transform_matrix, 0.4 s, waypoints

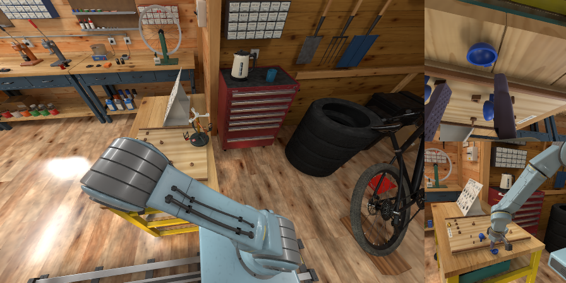R 331 450 60, 29 -1 -96, -40 91 -13, 53. Base. Camera 18 176 709, 67 -8 -74, -11 -99 0
matrix: -0.872 -0.397 0.286 0.331 -0.418 0.909 -0.010 0.450 -0.256 -0.128 -0.958 0.060; gripper: 0.053
base: 0.000 0.000 0.000

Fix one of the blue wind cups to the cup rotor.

matrix: -0.873 -0.394 0.287 0.322 -0.414 0.910 -0.009 0.459 -0.258 -0.126 -0.958 0.044
